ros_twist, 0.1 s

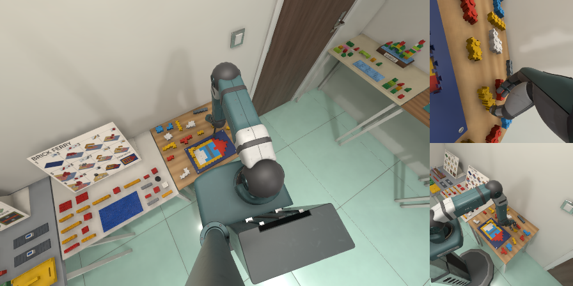R 578 -2 50, 22 -43 -88, 80 60 -10, 32, tips 15 23 124, 21 70 125, 4 71 125. Base. Camera -2 157 994, 40 -11 -91, -27 -96 0

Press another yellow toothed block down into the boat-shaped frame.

twist: {linear: {x: -0.004, y: 0.004, z: -0.077}, angular: {x: 0.00, y: 0.00, z: 0.05}}
gripper: {position: 0.032}
thumb: {thumb_x: 0.000, thumb_y: 0.000, thumb_z: 0.000}
index: {index_x: 0.000, index_y: 0.000, index_z: 0.000}
middle: {middle_x: 0.000, middle_y: 0.000, middle_z: 0.000}
cmd_vel: {linear: {x: 0.000, y: 0.000}, angular: {z: 0.00}}
